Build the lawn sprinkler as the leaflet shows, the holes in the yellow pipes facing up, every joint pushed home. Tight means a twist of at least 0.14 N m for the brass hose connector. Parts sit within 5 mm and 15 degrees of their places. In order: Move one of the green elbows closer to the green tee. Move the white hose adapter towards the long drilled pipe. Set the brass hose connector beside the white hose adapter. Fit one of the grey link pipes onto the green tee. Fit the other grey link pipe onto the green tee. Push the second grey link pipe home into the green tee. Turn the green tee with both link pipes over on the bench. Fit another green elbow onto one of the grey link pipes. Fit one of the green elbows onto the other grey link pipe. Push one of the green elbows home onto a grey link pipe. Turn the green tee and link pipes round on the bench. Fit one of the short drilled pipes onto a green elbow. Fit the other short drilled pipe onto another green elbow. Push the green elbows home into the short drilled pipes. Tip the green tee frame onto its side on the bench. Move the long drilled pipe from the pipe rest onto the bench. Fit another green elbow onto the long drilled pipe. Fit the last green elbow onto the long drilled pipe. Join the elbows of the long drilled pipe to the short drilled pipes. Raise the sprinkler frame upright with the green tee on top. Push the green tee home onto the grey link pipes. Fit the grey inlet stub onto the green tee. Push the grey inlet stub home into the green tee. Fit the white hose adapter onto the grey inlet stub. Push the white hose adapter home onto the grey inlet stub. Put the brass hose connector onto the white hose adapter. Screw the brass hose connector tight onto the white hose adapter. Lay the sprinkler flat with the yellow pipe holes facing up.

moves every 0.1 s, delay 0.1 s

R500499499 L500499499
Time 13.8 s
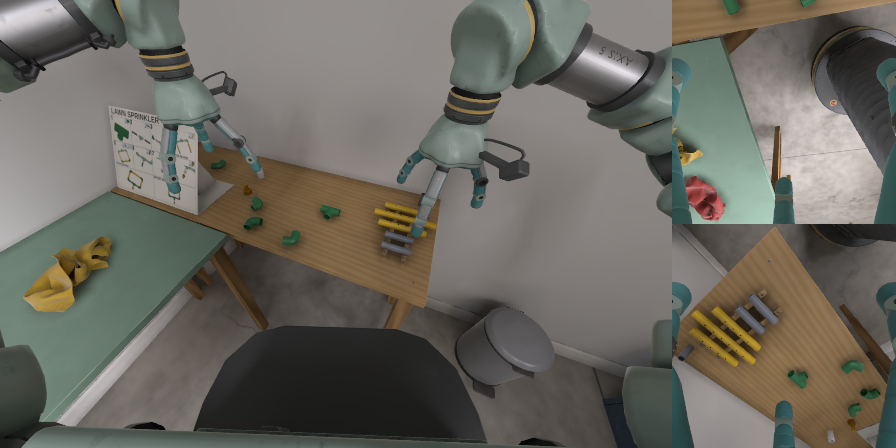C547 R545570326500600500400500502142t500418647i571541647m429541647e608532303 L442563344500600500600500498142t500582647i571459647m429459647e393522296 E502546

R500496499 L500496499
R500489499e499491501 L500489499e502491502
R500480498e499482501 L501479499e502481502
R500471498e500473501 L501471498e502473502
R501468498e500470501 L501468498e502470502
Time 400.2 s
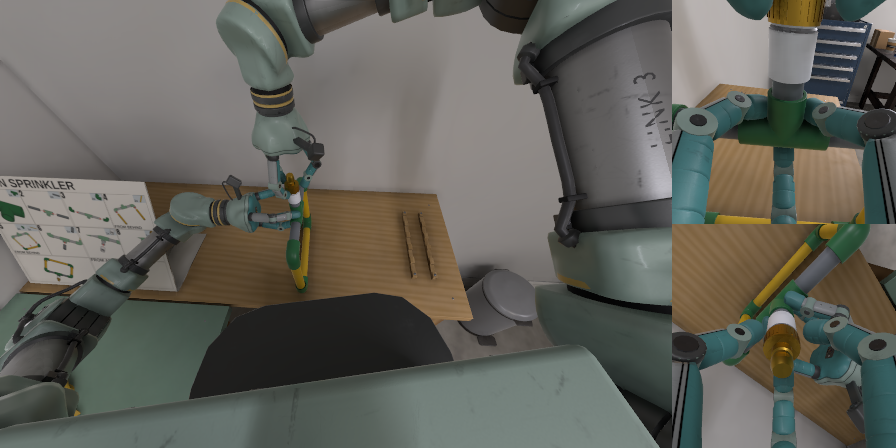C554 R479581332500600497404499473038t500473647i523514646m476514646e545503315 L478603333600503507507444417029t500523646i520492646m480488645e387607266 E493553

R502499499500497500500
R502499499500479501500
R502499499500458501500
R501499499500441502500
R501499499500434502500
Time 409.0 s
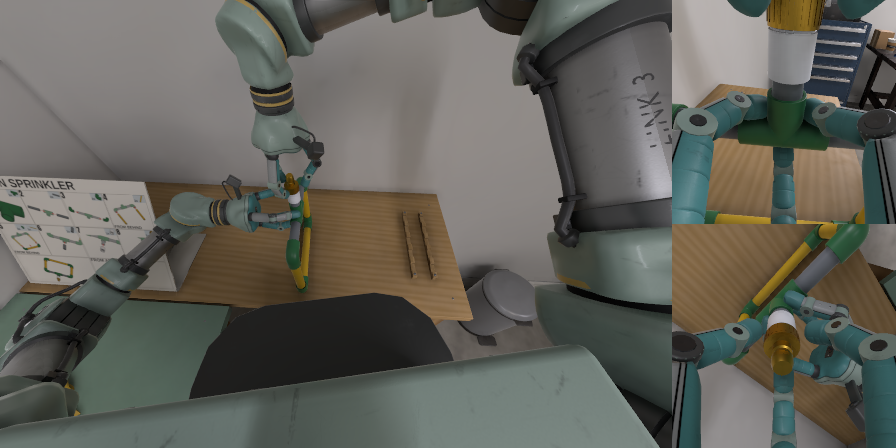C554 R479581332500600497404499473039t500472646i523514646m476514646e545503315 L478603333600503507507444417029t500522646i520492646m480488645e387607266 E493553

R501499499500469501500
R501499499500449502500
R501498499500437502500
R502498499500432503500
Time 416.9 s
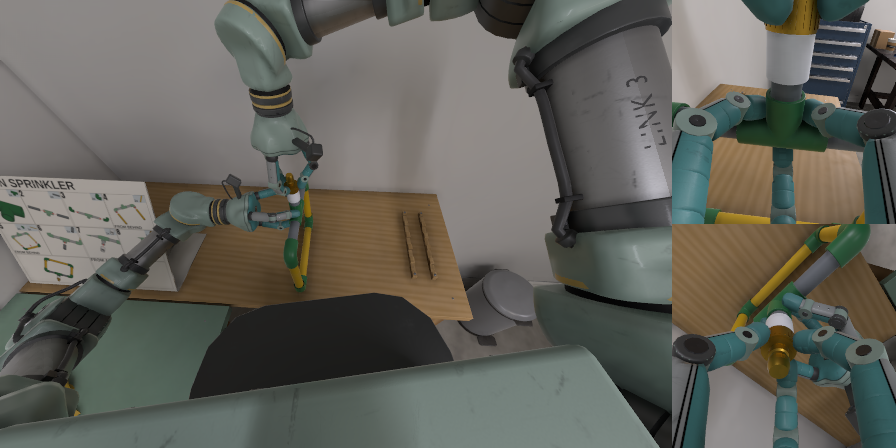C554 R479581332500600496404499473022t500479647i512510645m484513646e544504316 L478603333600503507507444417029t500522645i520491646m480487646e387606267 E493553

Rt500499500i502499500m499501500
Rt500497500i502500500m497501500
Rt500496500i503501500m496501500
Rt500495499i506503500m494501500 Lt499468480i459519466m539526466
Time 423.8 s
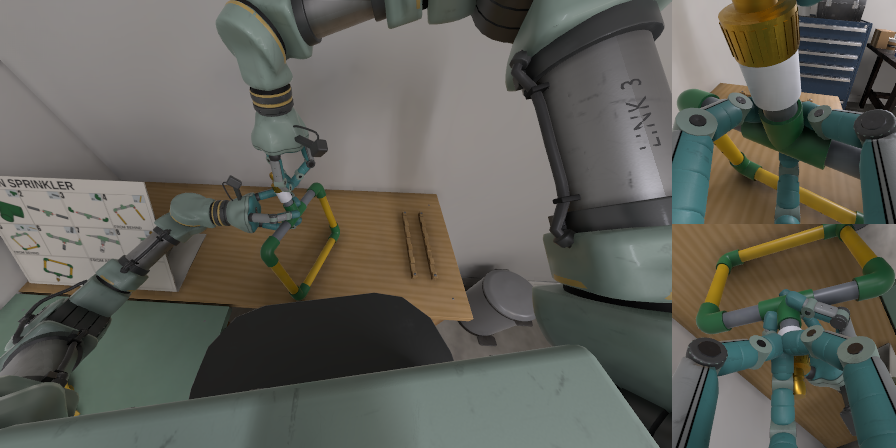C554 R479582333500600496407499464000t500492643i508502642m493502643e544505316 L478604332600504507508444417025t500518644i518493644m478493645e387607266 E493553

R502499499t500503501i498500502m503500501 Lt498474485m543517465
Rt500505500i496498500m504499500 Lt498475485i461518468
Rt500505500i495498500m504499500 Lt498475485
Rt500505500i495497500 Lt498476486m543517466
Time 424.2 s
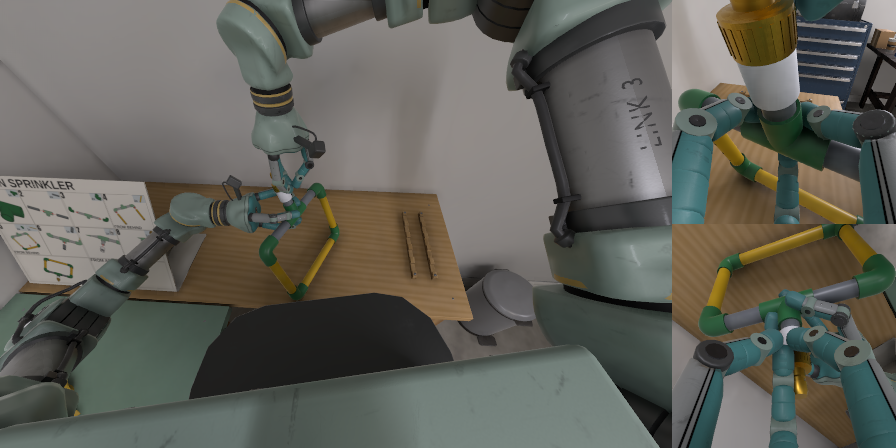C554 R479582333500600496405499469001t500492647i508505647m494503647e545504316 L478603332600504507508444418024t500517644i518493644m478492645e387607266 E493553

Rt500502499i498499499m501499499 Lt498476486m544517465
Rt500506497i494496497m506496497 Lt498476486
R501497499m507496497 Lt498476486m544516465
R501490499t500500498i500500498m501500498 Lt498476486
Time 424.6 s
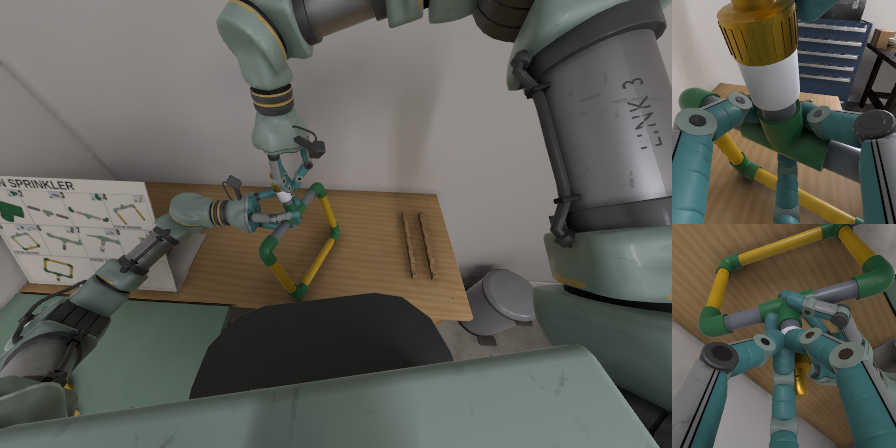C554 R479582333500600496405499469000t500492647i507504647m494503647e545504316 L478603333600504507508444418024t500517644i518493644m479492645e387607266 E493553

R501480499t500488500i510506500m490506500 Lt498476486
R501473498t500481499i516510499m483510499 Lt498476486m545517463
R501469498t500483500i515509500m483510500 Lt498477487m545518462
R502469498500499500500 Lt498477487
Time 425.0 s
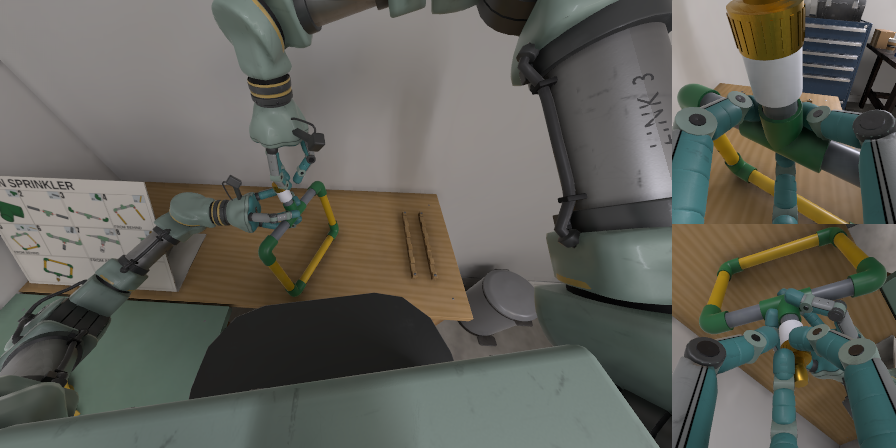C554 R479576333500600496405499469025t500478647i517510646m484509646e545501314 L478603332600504507508444418024t500517644i520494644m480490645e387606266 E493553

R502472499500498500500t500496500 Lt498477487m543518463
R502479499501493500500 L501498499500499501500t498479488i457514468m542519462
R502487500501488501500 L501497500501498501500t498487492i460506471m540519462
R502493500502482501500 L502495499501496503500t500484489i470506479m512517489
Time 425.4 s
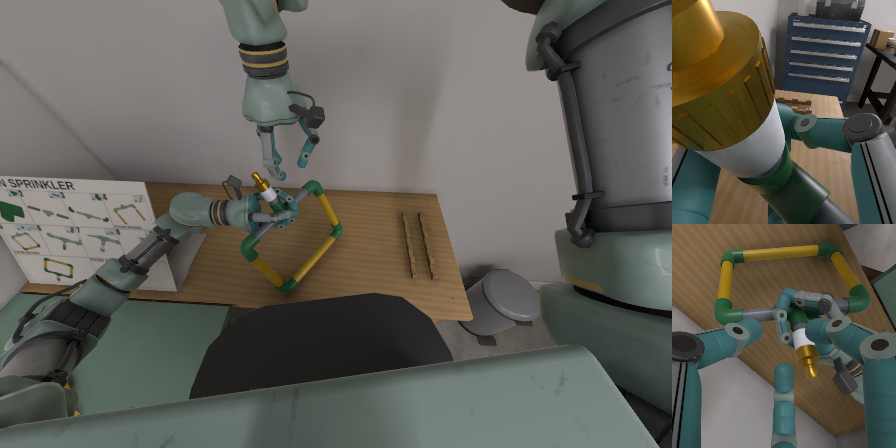C554 R479568333500600496406499466040t500472647i524514646m476514646e545498312 L478603333600504507508444418002t500504638i510506637m508493631e387606266 E493553

R503496501502479501500 L502494499502494504500t500483489m508517491
R503497500502481500500 L502494499502494505500t500482488i468506478m510518489
R502498499 Lt500479486i465508475m513519485
Lt500477485i463509474m515520483
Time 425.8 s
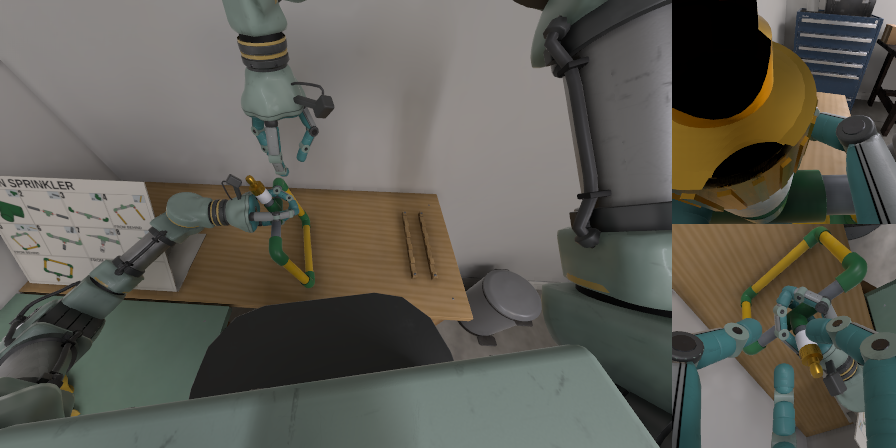C554 R479567334500600498414499449040t500472647i524514646m476514646e546498312 L479602333599507512514446417002t500504640i510507638m509494634e385605265 E493553

Lt500475483i462510471m516520481
Lt500479487i462508473m514520484
Lt500486493i467504479m507517492
Lt500491496i473501486m501514497
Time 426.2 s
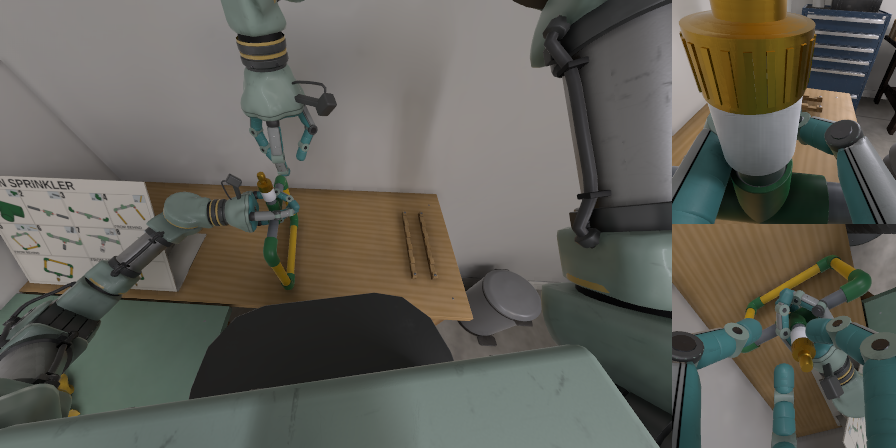C554 R479567334500600499417499445040t500472647i524514646m476514646e545498312 L479602333599508514516446417006t500496640i508511642m514494634e385605264 E493553

Lt500495498i478499492m496511501
Lt500500501i485495497m490507505
Lt500504503i491492500m485504508
L501499499i490492500
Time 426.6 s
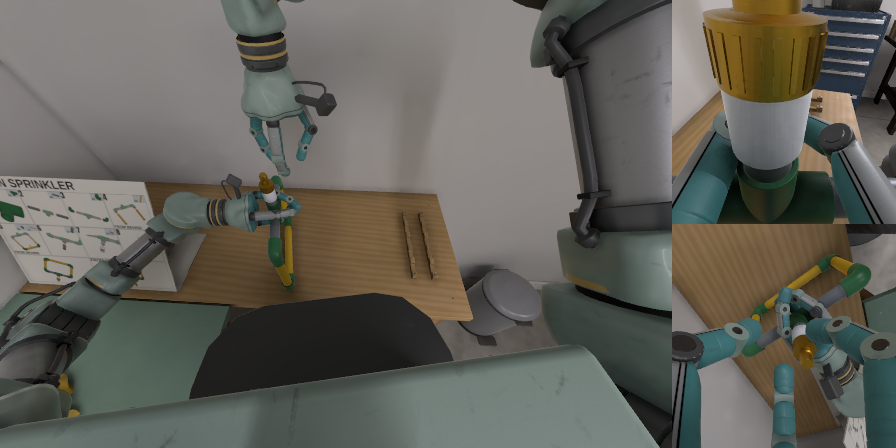C554 R479567334500600499417499445040t500472647i524514646m476514646e545498312 L479602333599508514516446417005t500497642i510511645m513494636e385605264 E493553

Lm486504507
hold
hold
Li490493498
hold
hold
Li490493499
hold
Lm486503506
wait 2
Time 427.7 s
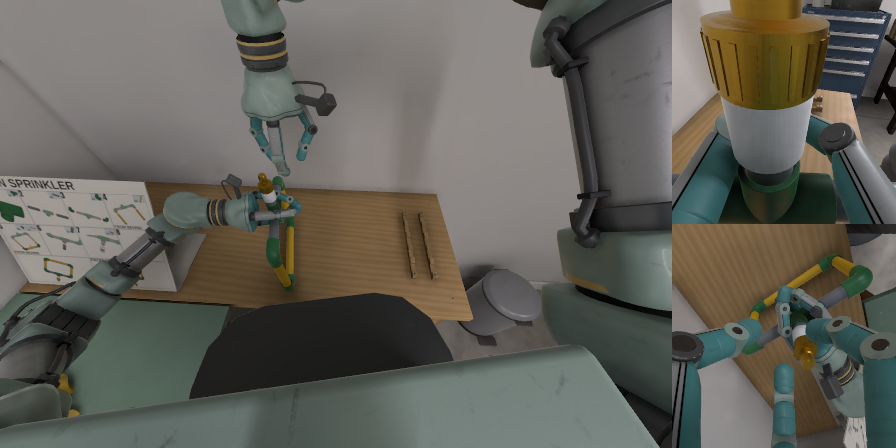C554 R479567334500600499417499445040t500472647i524514646m476514646e545498312 L478602333599508514516446417002t500499644i510510647m510493637e385605265 E493553

hold
hold
hold
hold
Lt500501501
hold
hold
hold
Li489494498m488504506
hold
hold
hold
hold
Lt500500501m489505506
Lt500500501
Lt500501500
Lt500500499
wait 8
Li488494498
hold
hold
hold
R494499498500505500500
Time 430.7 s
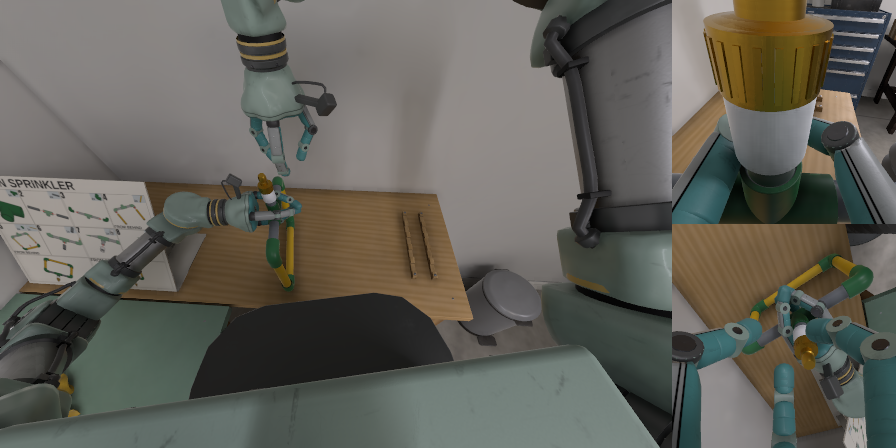C554 R479567334500600499417499445040t500472647i524514646m476514646e545498312 L478602333599508514516446417001t500500645i510510647m510493638e385605265 E493553

R486500498500511500500
R477501497501517500500
R472501497501521500500
R471502497501522500500
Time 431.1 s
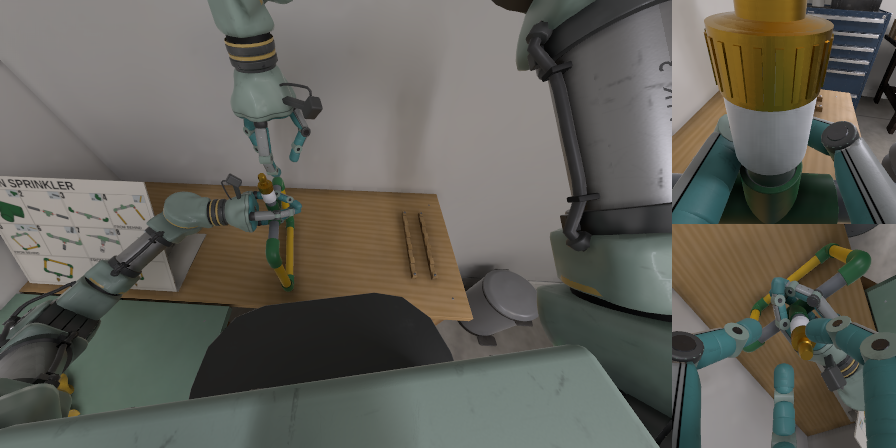C554 R474568334500600499411500455040t500472647i524514646m476514646e542498311 L478602333599508514516446417001t500500645i510510647m510493638e385605265 E493553

R474503497501520500500
R482508498501515501500
R489513498501509501500
R496517499
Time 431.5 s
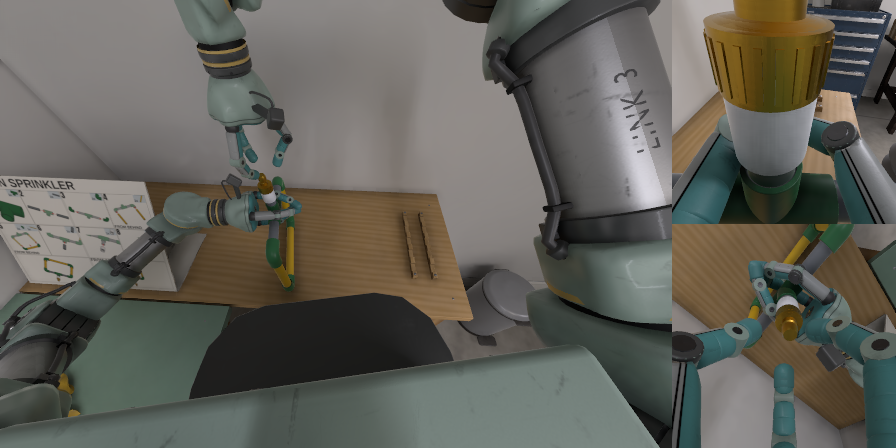C554 R466569333500600500403500474040t500472647i524514646m475514646e533500310 L479602333599508514516446417001t500500645i510510647m510493638e385605265 E493553

R499519499500502500500
R501520499
R501521498
R501521498
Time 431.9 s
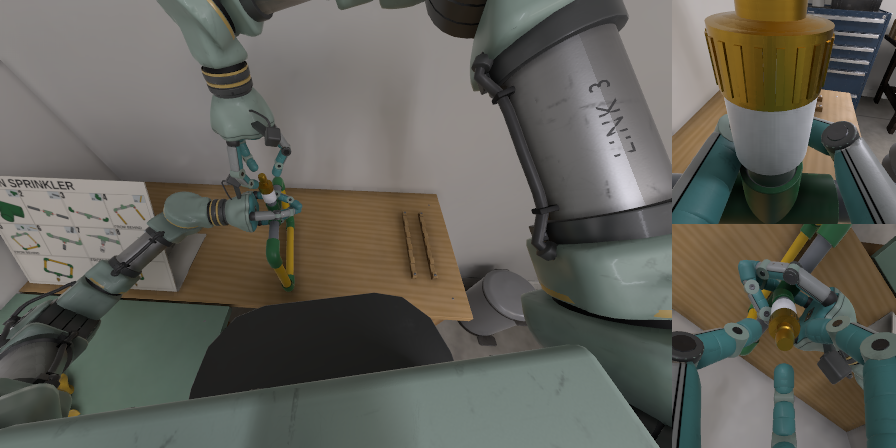C554 R465576333500600500403500477040t500472647i524514646m475514646e532504312 L479602333599508514516446417001t500500645i510510647m510493638e385605265 E493553

R501520499
R502514499
hold
hold
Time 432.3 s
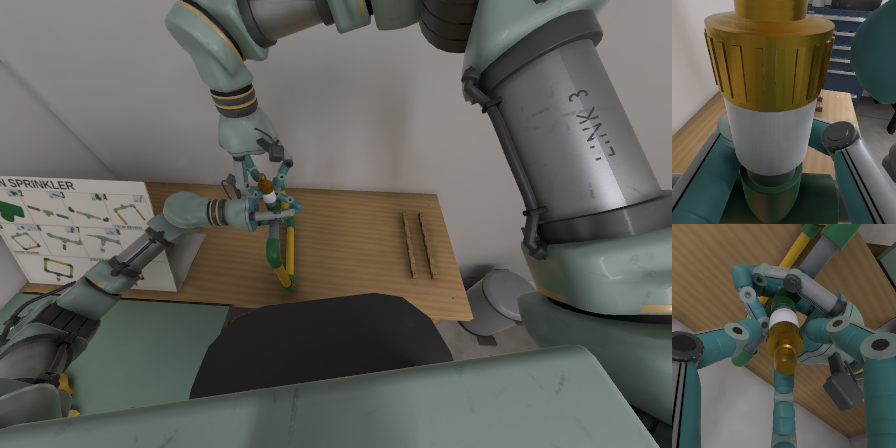C554 R465582333500600500403500477040t500472647i524514646m476514646e532506314 L479602333599508514516446417001t500500645i510510647m510493638e385605265 E493553

hold
R501499498
hold
Li487494497
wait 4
R501498498t500503500i498499500m502499500
Rt500505500i496498500m504498500
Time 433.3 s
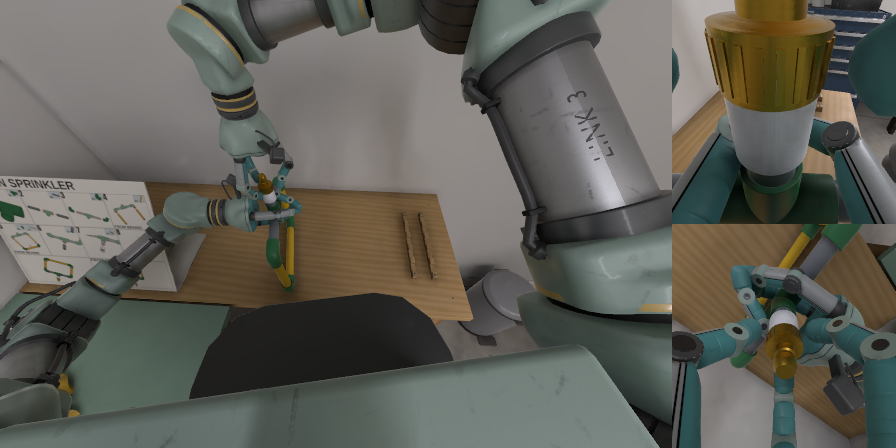C554 R465582333500600500403500477040t500472647i524514646m476514646e532506314 L479602333599508514516446417001t500500645i510510647m510493638e385605265 E493553

Rt500505500
Rt500505500i496498500m504498500
Rt500505500i496497500m504498500
Rt500505500i496497500m504498500
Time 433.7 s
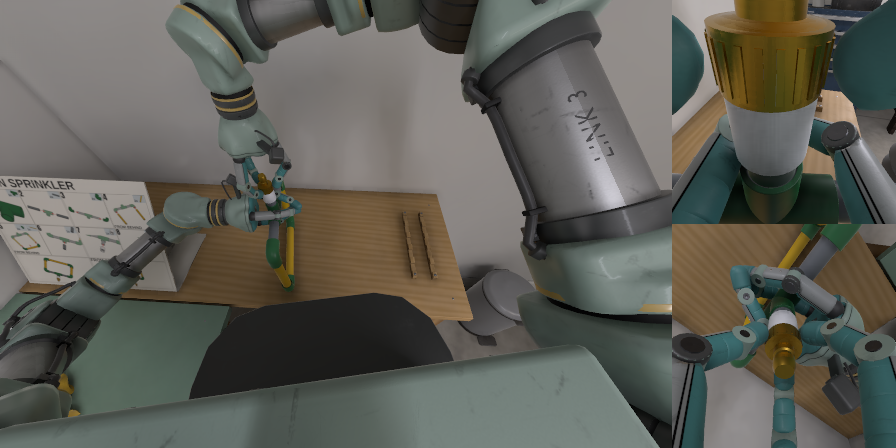C554 R465582333500600500403500477028t500479647i519511647m480512646e532506314 L479602333599508514516446417001t500500645i510510647m510493638e385605265 E493553

Rt500499500i496497500m504498500
Rt500502499i498499499m501499499
Rt500511495i488493494m511493494
Rt500520490i478488486m521488487
Rt500525487i472484481m527484482
Rt500523487
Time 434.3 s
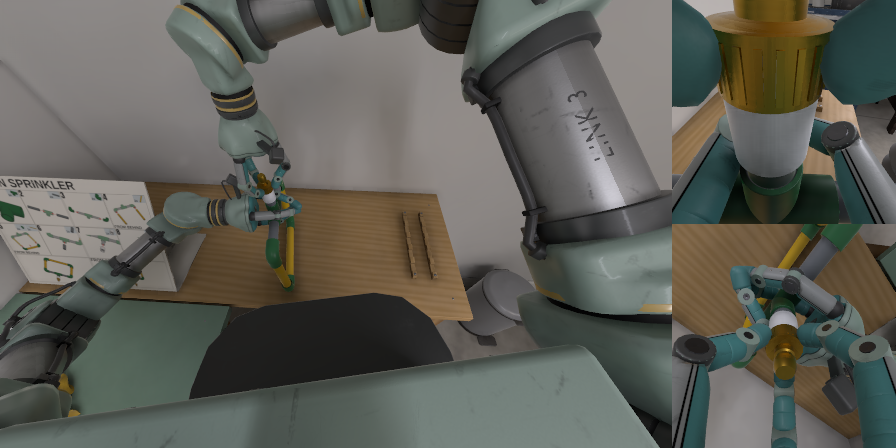C554 R465582333500600500403500477023t500481646i517510646m483510646e532506314 L479602333599508514516446417001t500500645i510510647m510493638e385605265 E493553

Rt500522488
Rt500521489i475484483m525484484
Rt500515493i481488489m518488489
Li489496497m490502505
Lt500503500i492495498m487501506
Rt500516492 Lt500515502i503488501m477495508
Lt500525503i515481501m465488508
Lt500526502i519479500m463486507
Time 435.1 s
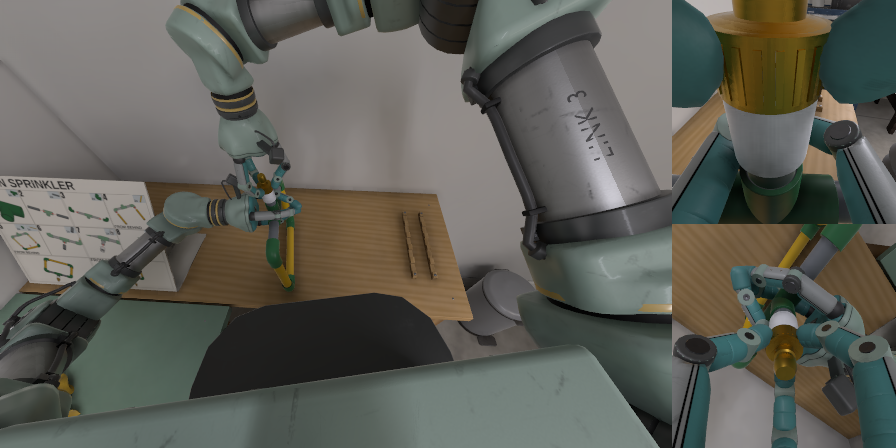C554 R465582333500600500403500477023t500481646i517510646m483511646e531506314 L479602333599508514516446417003t500506645i513507647m501492641e385605265 E493553

Lt500520500i514484500m477492502
Li508490500
Lt500506500i503494500m496501500
Lm499501500
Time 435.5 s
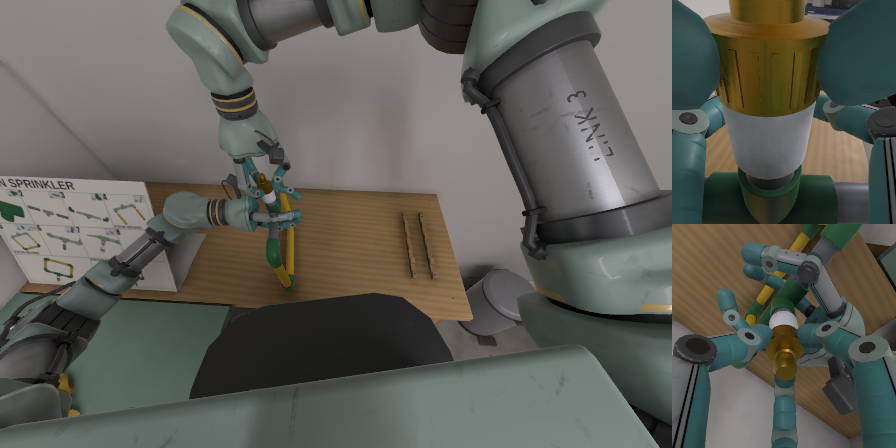C554 R465582333500600500403500477023t500481646i517510646m483511646e531506314 L479602333599508514516446417047t500530646i527487647m471482646e385605265 E493553

hold
hold
Li500499500
Lm501501501
Rm518487489
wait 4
L502498498
hold
hold
hold
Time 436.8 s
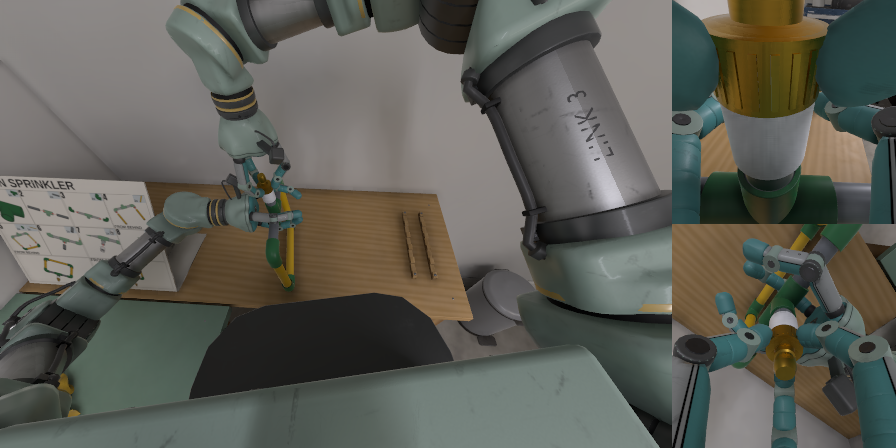C554 R465582333500600500403500477023t500481646i517510646m483510646e531506314 L479602333599508514516446417050t500533646i528484647m471483647e385605265 E493553

R501497498
R502495498 L501498499
R504495498 L501497499501500499500
R506494498 L500496499501500498500
R511495499 L500497499
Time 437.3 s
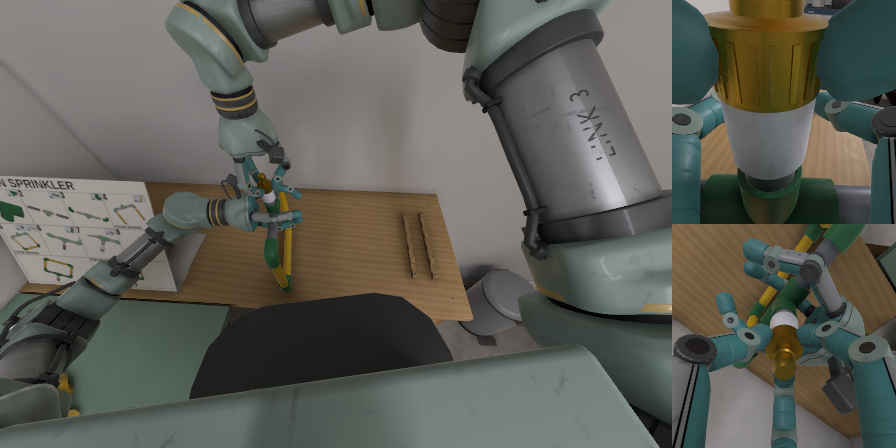C554 R466582333500600500403500477023t500481646i516510646m483510646e532506314 L479602333599508514516447417050t500533646i528484647m471483647e385605264 E493553

R514496499 L499498499501500498500
R518497499t500517491i480487487m519486488 L499499499502501498500
R520497499t500520490i477486485m522485486 L499499500502501498500
R520497499t500522489i475484483m524483484 L500499500502501497500
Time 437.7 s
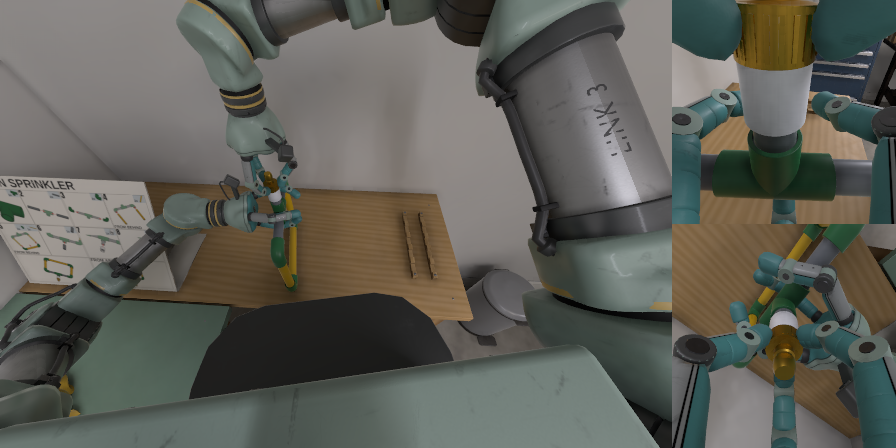C554 R470581333500600500403500477023t500481646i516510646m483510646e536504314 L478601333599505513514448416050t500533646i528484647m471483647e385606264 E493553

R520497500t500523488i474484482m526483482 L499499500502500497500
R518498499
R516498499t500523487 L499499499502500498500
R512498499 L499499499502500498500
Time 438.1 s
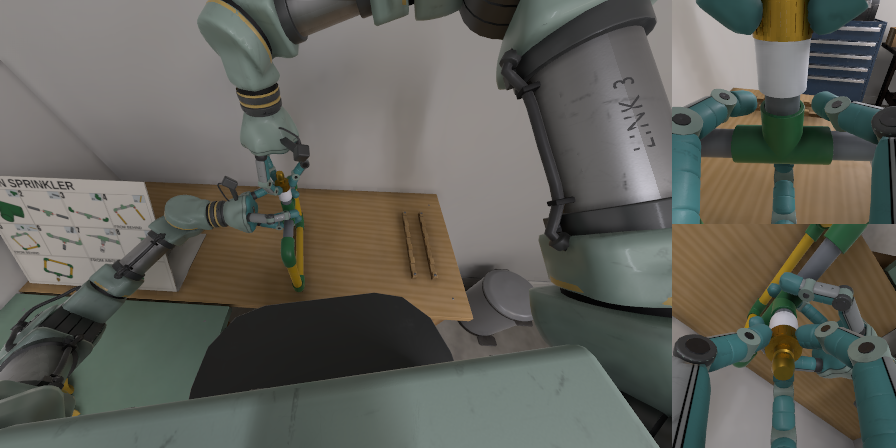C554 R475581333500600500403500477022t500481646i516509646m483510646e541504315 L477602333599502513512449415050t500533646i528484647m471483647e386607263 E493553

R509498499 L499500499502501498500
R506499499
R504500499 L500501499
R502501499 L501501499
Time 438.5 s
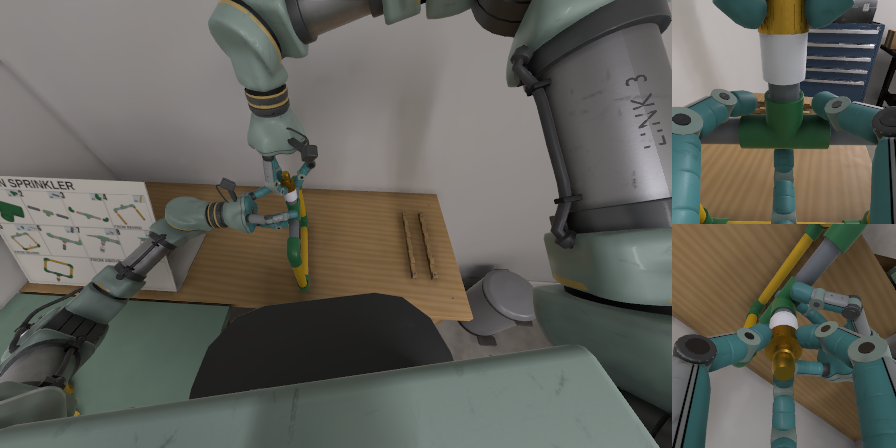C554 R477581333500600500403500477022t500481646i516510646m483510646e543503315 L477602333599500512511450414050t500533646i528484647m471483647e387608263 E493553

R502502499 L501501499
hold
hold
hold
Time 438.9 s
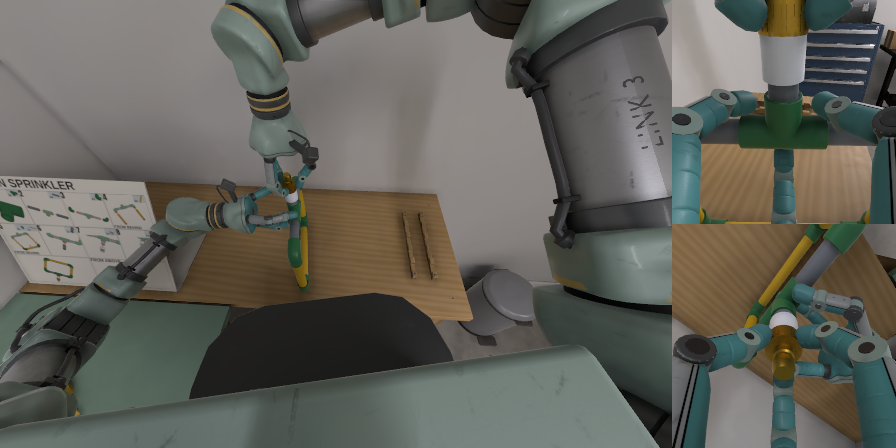C554 R478582333500600500403500477022t500481646i516510646m483510646e543504315 L477602333599500512511450414050t500533646i528484647m471483647e387609263 E493553

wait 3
R501499498
Ri475483482
hold
hold
R502499499 L501500499500501499500t500496501i494503500m505503500
hold
L501500499500502499500t500495500i494503499m505503500
Lt500494500i494503500m505503500
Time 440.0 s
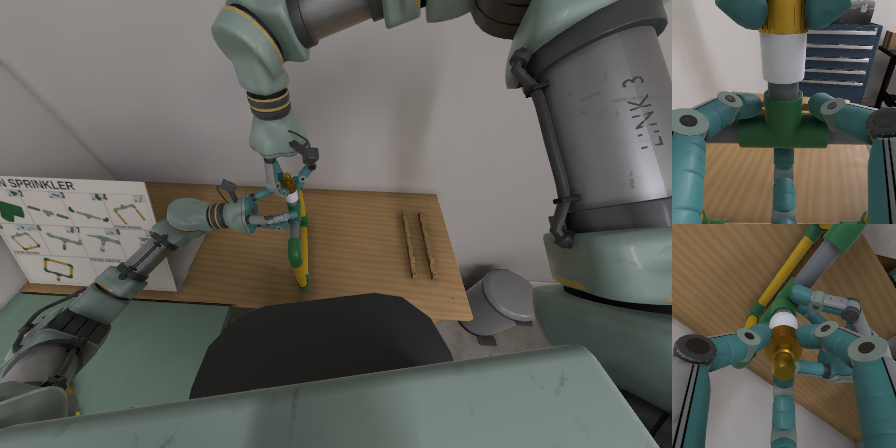C554 R478582333500600500403500477022t500481646i516509646m483510646e543504316 L477603333599499511509450414040t500529647i524487647m476486647e388609263 E493553

Lt500494500i494503500m505503500
Lt500499500m500500499
L501499499t500498499i497501499m502502499
Lt500484493i481511489m520511490
L501499499t500472486i467519477m534520479
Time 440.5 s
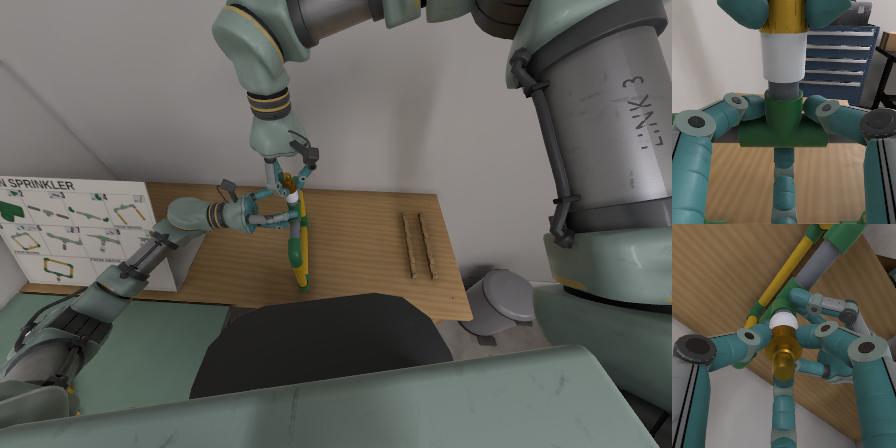C554 R478582333500600500403500477022t500481646i516509646m483510646e544504316 L477603333599499510508450414035t500525647i521488648m476487647e388609264 E493553

Lt500472485i465519475m536520476
L501499499t500471483i463520471m539522471
L502499499t500468480i460522467m542523466
L502500499t500467479i459522465m543524464
L502501499
L501502499
L501503499
R501499499
hold
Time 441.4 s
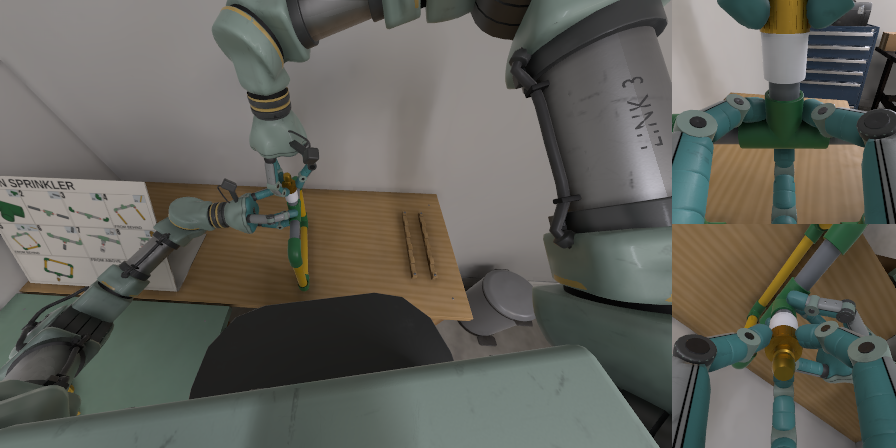C554 R478582333500600500403500477022t500481646i516509646m483510646e543504316 L477603334599499510508450414029t500522645i519490646m478488646e388609264 E493553

hold
R501499499500507500500
R501499499500513500500
R501499499500519500500
R501499499500521500500
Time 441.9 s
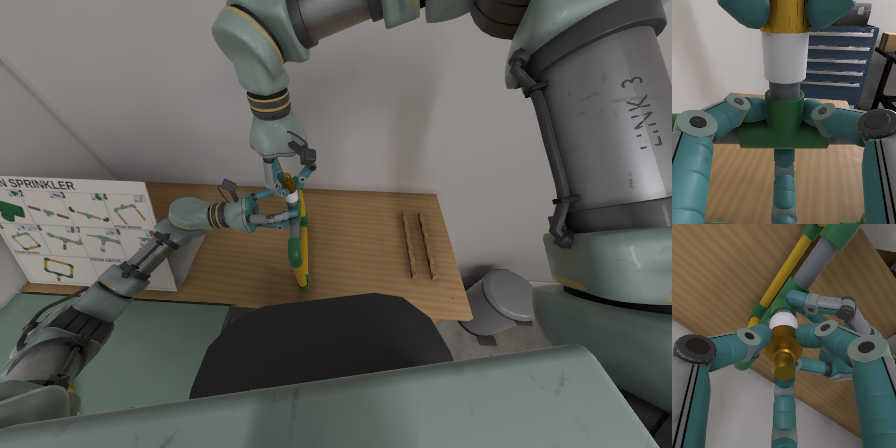C554 R478582334500600500401500487022t500481646i517508646m484511645e543504316 L477603334599499510508449414029t500522645i519490646m478488646e388609264 E493553

R501499499500516500500
Ri473486483m524481483
R501499498
Ri471489483m523480483 Li458520465m543523465
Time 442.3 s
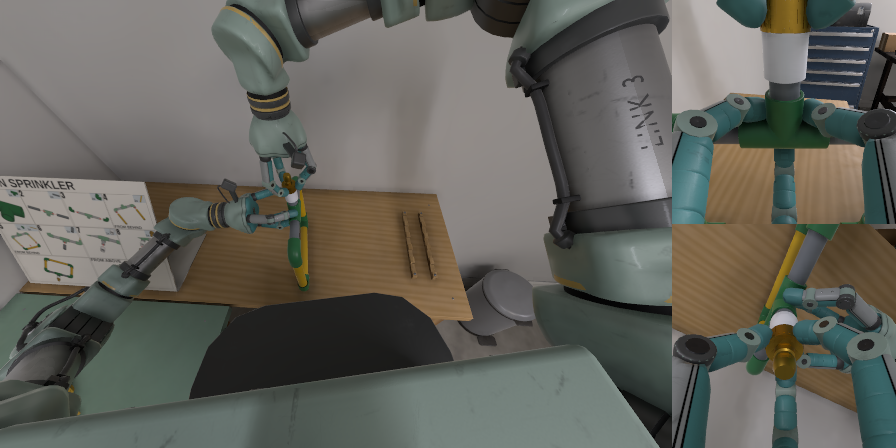C554 R478582334500600500400500500022t500481646i518506646m485511645e543503315 L477603334599499510508449414029t500522645i519490646m478488646e388609264 E493553

hold
hold
R501499498500505500500
R502499498500510500500i471489482m523480483
R502499498500514500500
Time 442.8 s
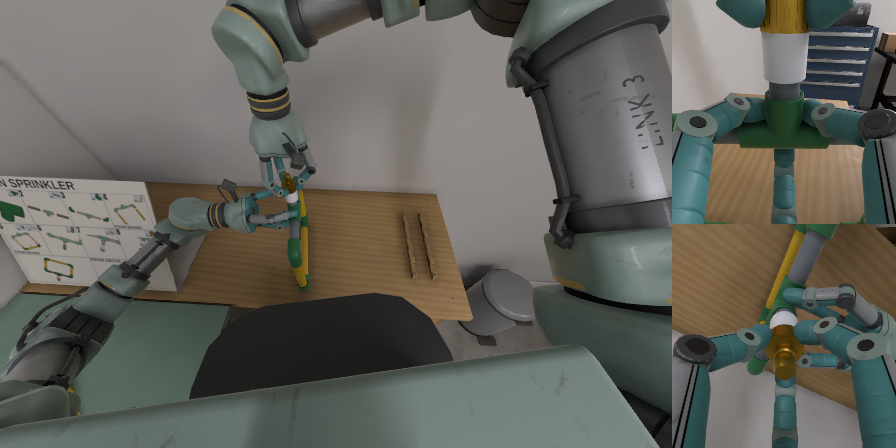C554 R478582334500600500400500502022t500481646i518506646m484511645e543503315 L477603333599499510508449414029t500522645i519490646m478488646e388609264 E493553

R501499498500515500500i470490482m522479483
R501499498500512500500
hold
Ri469492482 L501503499501499501500
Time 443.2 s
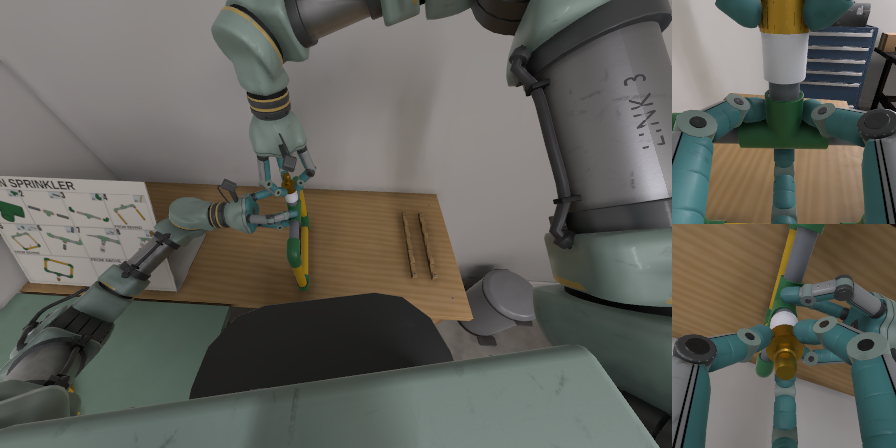C554 R478582334500600500401500516022t500482646i518506646m484510645e543503315 L477603333599498510508449414029t500521645i519490646m478488646e388609264 E493553

hold
hold
hold
R501499499500506501500
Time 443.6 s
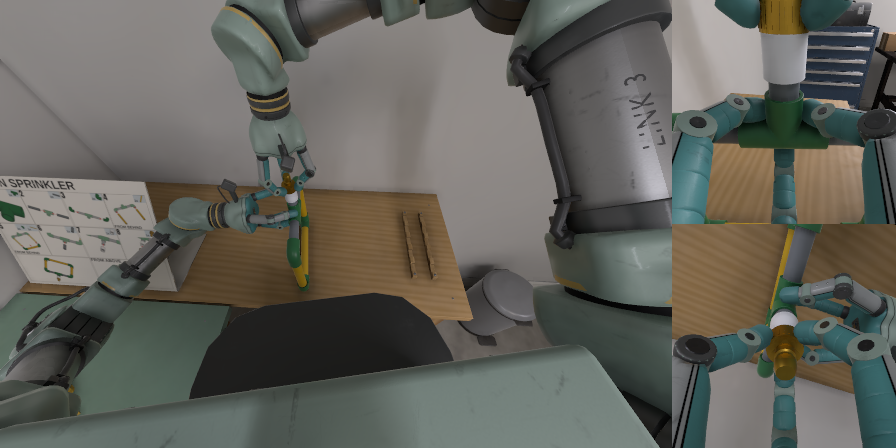C554 R478582334500600500402500517022t500482646i518507646m484510645e543503315 L477603333599499510508450414029t500521645i519490646m478488646e388609264 E493553

R501499499500511500500i469492482m523479482
R502499499500515500500 Lt500468481i458520465m543523464
R502499499500515500500t500522488i468493481
R501499499500512500500
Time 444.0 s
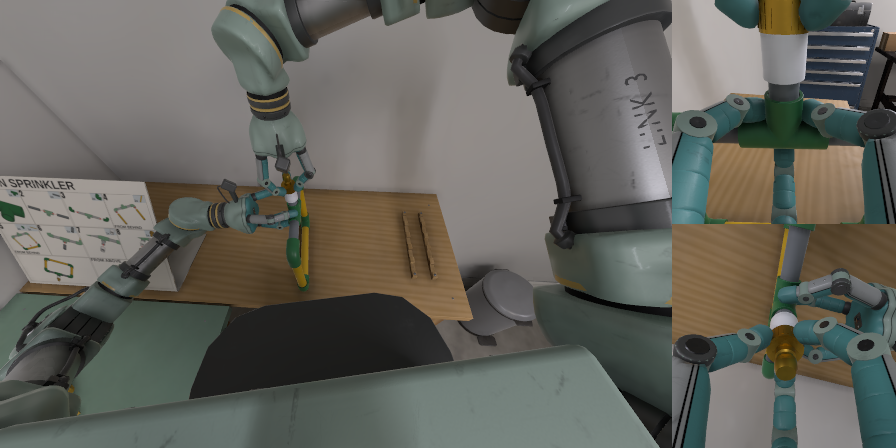C554 R478582333500600500404500529022t500482646i518506646m483511646e543502315 L477603333599499510508450414029t500521645i519490646m478487646e388609264 E493553

Ri469495482m523477482
R501499500
hold
Ri469497482m523475481
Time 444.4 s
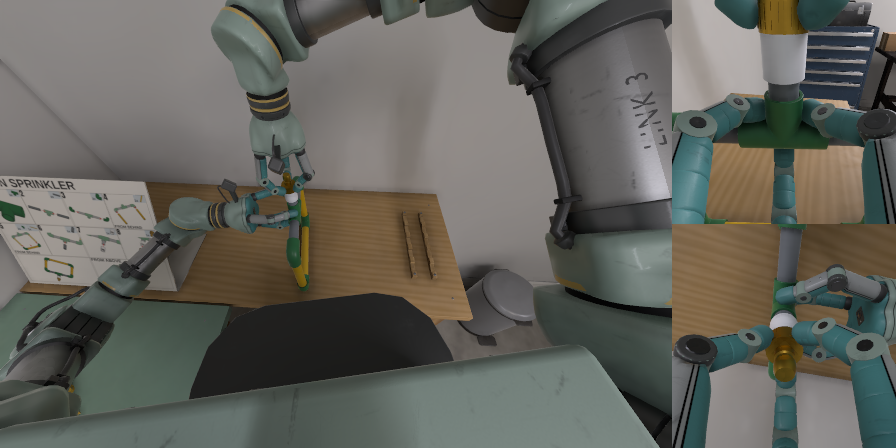C553 R478582333500600500406500534022t500482646i518505645m483512646e542502315 L477603334599499510508450414029t500521645i519490646m478487646e388609264 E493553

hold
R502500500t500517492i476494487m520483486
Rt500506498i491499497m506493497
Rt500499500i500501500m499500500
Rt500498500i501502500m498500500
Rt500497500i502502500m497501500
Rt500496500i502503500m496501500
Rt500489500i509509500m490504500
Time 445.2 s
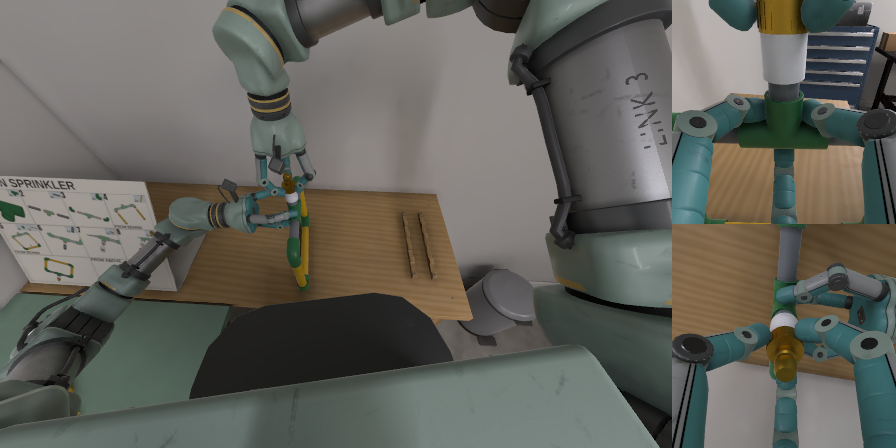C553 R478583334500600500406500535030t500478646i521507646m480514646e542502315 L477603334599499510508450414029t500521645i519490646m478488646e388609264 E493553

Rt500490500i509509500m492503500
Rt500492500i506507500
Lt499469482m544522464
Rm499500500
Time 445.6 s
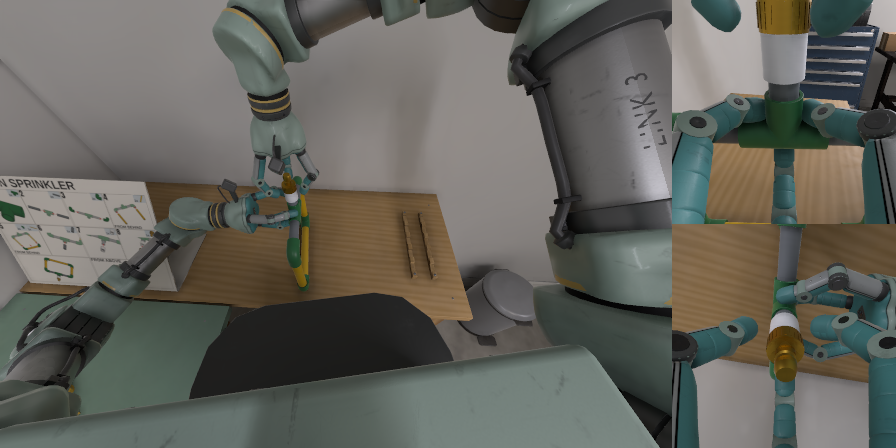C554 R478583334500600500406500535050t500467646i529516646m472517646e542502315 L477603334599499510508450414029t500521645i519490646m478487646e388609264 E493553

hold
R501496499
R501485499
R501471499
R504459499
R509455500500499501500 L501502499i457519464m544523463
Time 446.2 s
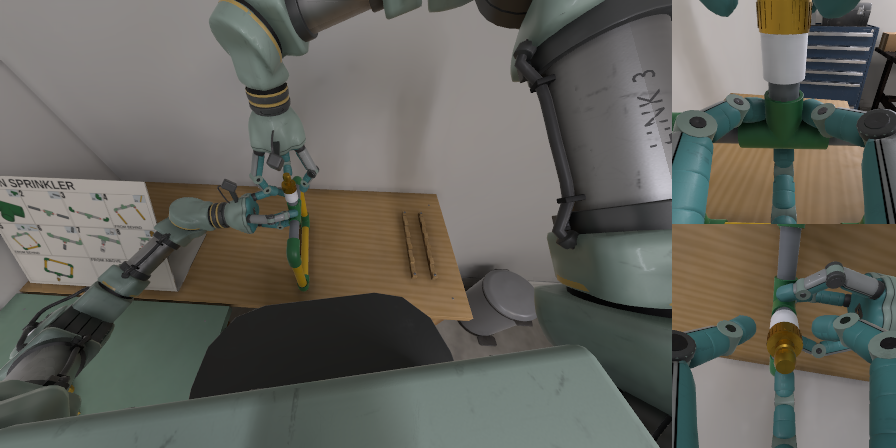C554 R478579333500600500406500535050t500467646i529516646m472517646e543501314 L477603333599499510508450414029t500521645i519490646m478487646e388609264 E493553

R525470500500496500500 L504500499500500503500
R542490502500494500500 L509497499500500505500t499470482m543522464
R557510502500492500500 L514496500500500509500
R564521503500491500500 L519496500500499513500
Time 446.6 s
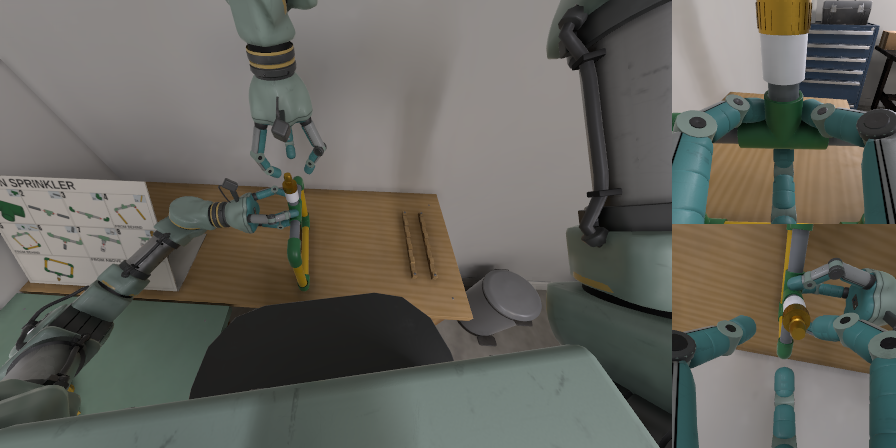C553 R483569334500600500405500532050t500467646i529516646m472517646e549496311 L478603334599500510509450414029t500521645i519489646m478487646e388609265 E493553

R566526502500491500500 L524497500499499518500
R566528502500491500500 L527499500499500521500t499472485i459518468m542522467
R565529502500491500500 L529502500499500523500t499478490i464515476m537518475
R565529502500491500500 L529505500499500524500t499477488i463515474m538519473
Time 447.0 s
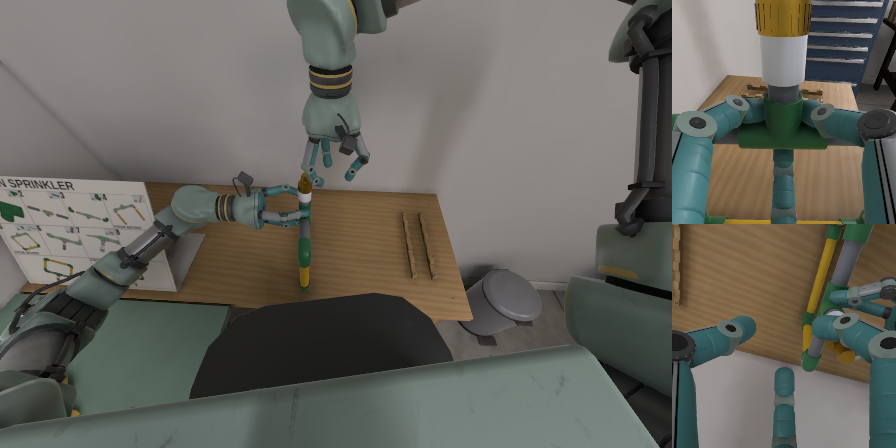C554 R503576335500600500403500523050t500467646i529516646m472517646e566498312 L484603334598517510517451415029t500521645i519489646m478487646e386602270 E493553

R565529502500491500500 L529508500499500524500t499478489i465514476m539520471
R566529502500491500500 L528510500499500524500t499475487i462517472m542522467
R566529502500491500500 L527513499499500524500t499472484i459519467m545523462
R565529502500491500500e557530491 L526515500499500525500t499470482i458520464m545523461
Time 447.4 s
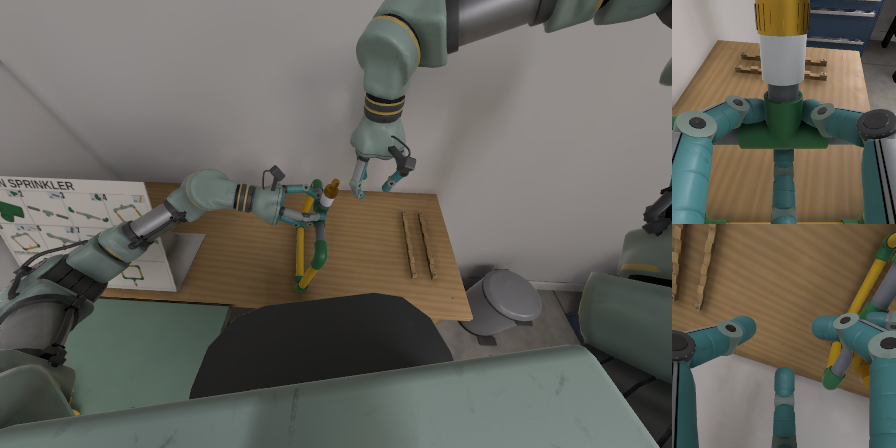C554 R525587337499600500401499512050t500467646i529516646m472517646e589505310 L494607334589544509530456416030t500521646i519489646m478487646e389590284 E493553

R565529501500491499500e557538491 L525517499499500525500t499470482m544523463
R564529501500491499500e557544489 L523519500499500524500t499471483
R561528502500491499500e552543486 L521521500499499524500t499471483
R556525502500492500500e545539484 L520523500499499524500t499473485i460518468m543521466
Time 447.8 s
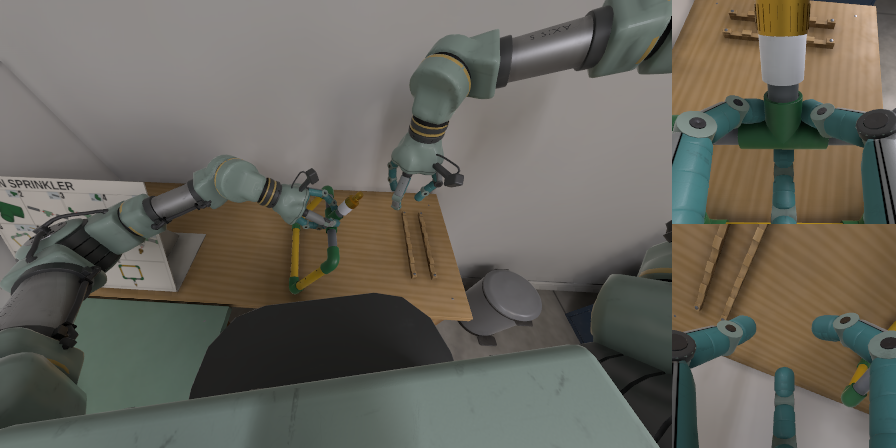C554 R543595338500600500400500504050t500467646i529516646m472517646e603513308 L500613334577564508540462416029t500521645i518489646m478487646e395583293 E493553

R546520501500494500500e536533485 L518525499499500524500t499479489i465515476m538518474
R535515500500495499500e526524488 L516527499499500524500t499480490i466514477m537517475
R521508500501497499500 L513529499500500524500t499481491i467513478m538518474
L511531499500500524500t499481491m539519472
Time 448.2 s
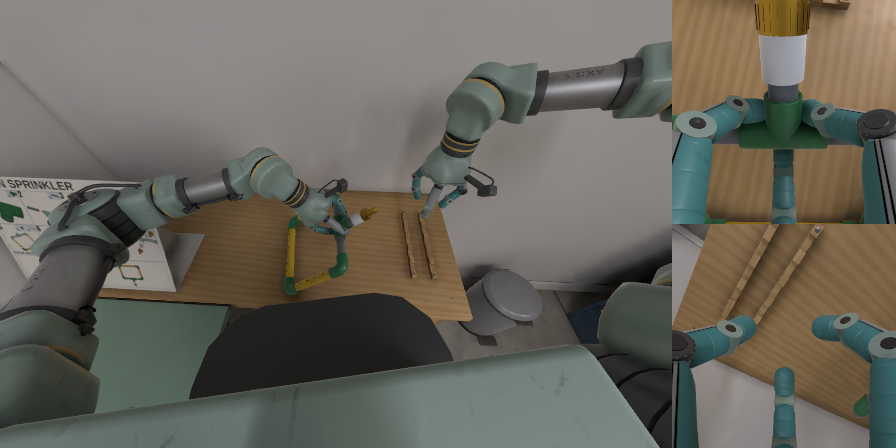C554 R559603339499600499400499495050t500467646i529516646m472517646e617525302 L506623334555583506549474417030t500521645i519489646m478486647e410574306 E493553

L508532499499500524500t499481491
L506533499499500524500
L504534498499500524500
L503535498500500524500
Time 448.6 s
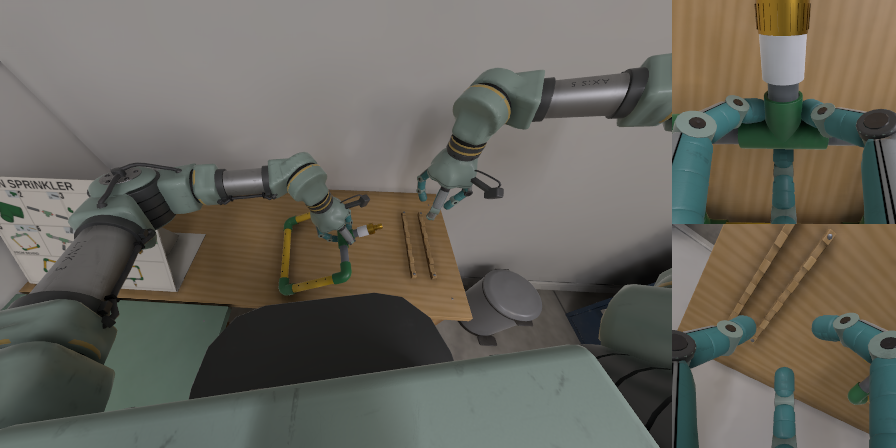C554 R561604339500600500400500494050t500467646i529516646m472517646e618526301 L508634334532595504555486418030t500521646i519489646m478487646e425570312 E493553

L501533498500500522500
L499530499500500519500
L497523499500500515500
L497517498500500511500
